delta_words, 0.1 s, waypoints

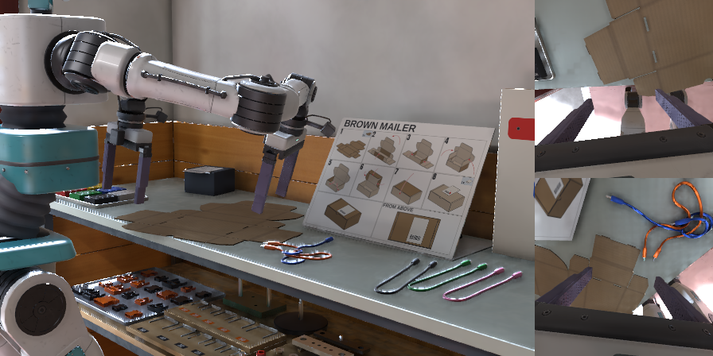R 8 293 1510, -23 95 20, -39 10 -92, 128. L -362 309 1680, -15 99 5, 72 14 -68, 128. Base. Camera 393, 0 16 99, 100 0 0

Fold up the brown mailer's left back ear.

R down 10 away 30 tipnear 4 cw 3 tipright 4 L right 0 tipaway 0 B500500500
